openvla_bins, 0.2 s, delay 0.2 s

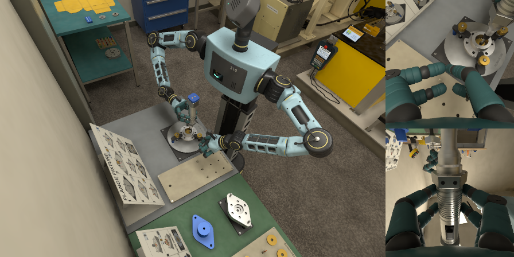R -6 -58 1147, 65 64 -42, 76 -50 41, 30, tips 19 -23 130, 19 23 130, -19 23 130, -19 -24 130. L 42 84 1128, -69 14 71, 41 -73 55, 0, tips 1 0 132, 19 -13 105, -19 -12 105, -19 12 105. Base. Camera 1079, 5 -59 -81

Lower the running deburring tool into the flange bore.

123 119 117 128 128 128 35 128 128 128 128 128 128 128 128 128 128 128 128 128 128 128 128 128 128 0 128 128 128 128 128 128 128 128 128 128 128 128 128 128 128
